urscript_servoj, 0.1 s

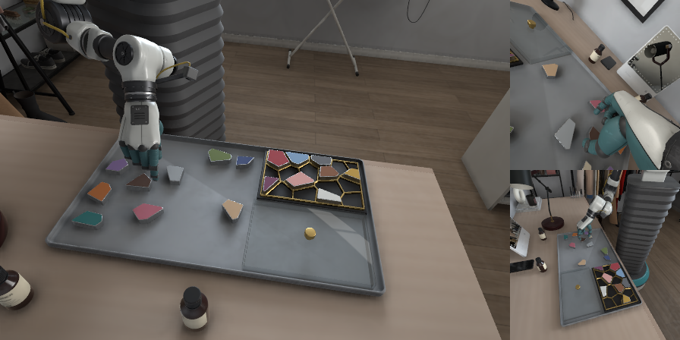R joints -14 17 107 -14 -71 58, 351 -384 69, 0 0 -100, 66 -75 0, 33, tips 15 14 124, 15 80 125, 6 44 74, -10 41 66, -22 39 60. Torso joints 429. Base. Camera 787 -681 544, -38 61 -70, 82 57 5
servoj([-0.2422, 0.2972, 1.8739, -0.2524, -1.2394, 1.0149])
rq_move(166)
set_thumb([0.015, 0.014, 0.124])
set_index([0.015, 0.080, 0.125])
set_middle([0.006, 0.044, 0.074])
set_ring([-0.010, 0.041, 0.066])
set_little([-0.022, 0.039, 0.060])
set_torso([0.429])
set_base([0.000, 0.000, 0.0000])

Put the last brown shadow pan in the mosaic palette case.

servoj([-0.2969, 0.3258, 1.8538, -0.2872, -1.2572, 1.1801])
rq_move(167)
set_little([-0.021, 0.039, 0.060])
set_base([0.000, 0.000, -0.0001])
